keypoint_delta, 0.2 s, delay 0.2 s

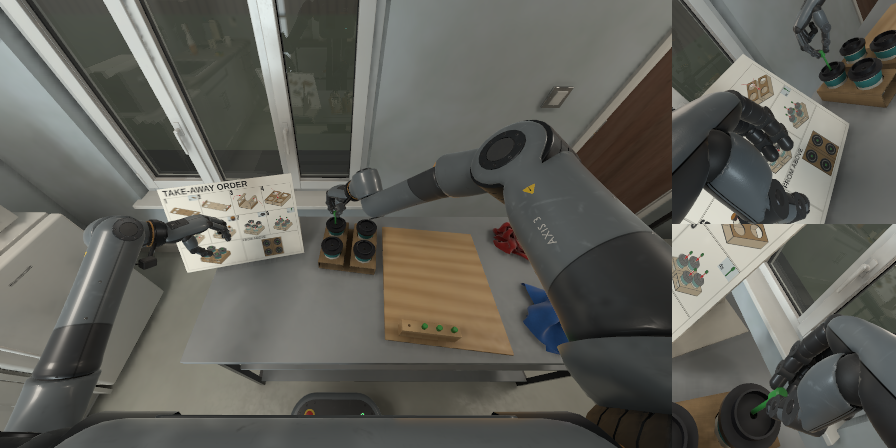R 0 572 560, -4 100 2, -61 -4 79, 4, tips 18 37 123, 25 59 125, 6 55 124, -14 43 57. L -341 520 380, 21 97 13, -60 23 -77, 44, tips 17 -17 124, 26 -77 124, 6 -77 124, -15 -77 121. Base. Head 0 49. Camera 724, 0 75 66, 100 0 0

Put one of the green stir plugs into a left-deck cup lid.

R503533499494500506500500499t502513496i499492498m500495497r500500500 L501500500497500496502498503t500500500i500501500m500501500r500500500 B500500500 E500500
